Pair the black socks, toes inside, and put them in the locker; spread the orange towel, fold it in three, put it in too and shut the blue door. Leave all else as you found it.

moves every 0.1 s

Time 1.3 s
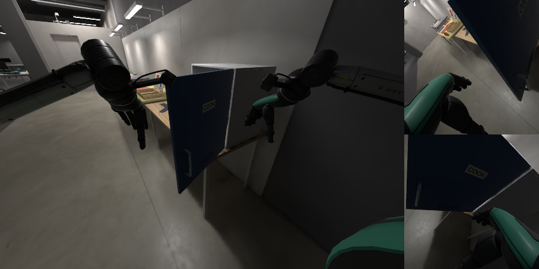C529 R550549352500600500471500596096t515488623i521606624m504606625r487607622l472604602e620518273 L457547342500600500530500405096t515512623i521394624m504394625r487393622l472396602e400528269 E482528

hold
B500502499
B500507496
B500514493
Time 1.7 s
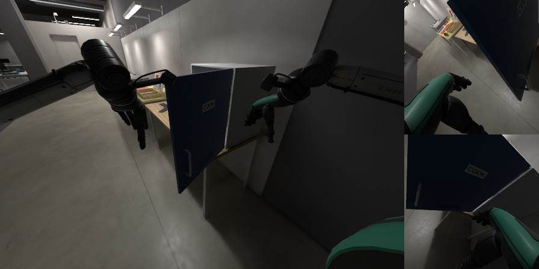C529 R550549352500600500471500596096t515488623i521606624m504606625r487607622l472604602e619518273 L457547342500600500530500405096t515512623i521394624m504394625r487393622l472396602e400528269 E482528

B500522489
B501529486
B501536482
B501541479
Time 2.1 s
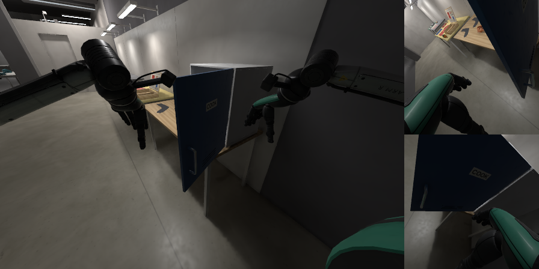C529 R550549352500600500471500596096t515488623i521606624m504606625r487607622l472604602e619519273 L457547342500600500530500405096t515512623i521394624m504394625r487393622l472396602e400528269 E482528

B501547476
B502552473
B502557471
B502561469
